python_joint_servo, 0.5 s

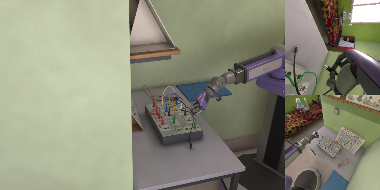R joints 10 83 33 20 -25 -86, 732 -105 1006, 55 -53 -65, 70 71 0, 0, tips 18 39 104, 20 58 103, 7 32 70, -8 28 64, -17 31 56. Torso joints 714. Base. Camera 1866 964 1928, -53 -71 -47, -80 60 0
arm.servo_j([0.168, 1.440, 0.033, 0.350, -0.441, -1.509])
arm.gripper.move(0.000)
arm.move_thumb(0.018, 0.039, 0.104)
arm.move_index(0.020, 0.058, 0.103)
arm.move_middle(0.007, 0.032, 0.070)
arm.move_ring(-0.008, 0.028, 0.064)
arm.move_little(-0.017, 0.031, 0.056)
torso.move(0.714)
base.move(0.000, 0.000, 0.000)

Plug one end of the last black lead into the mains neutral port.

arm.servo_j([0.226, 1.432, 0.034, 0.518, -0.466, -1.714])
arm.move_thumb(0.021, 0.057, 0.091)
arm.move_index(0.022, 0.043, 0.093)
arm.move_ring(-0.008, 0.028, 0.063)
arm.move_little(-0.016, 0.031, 0.057)
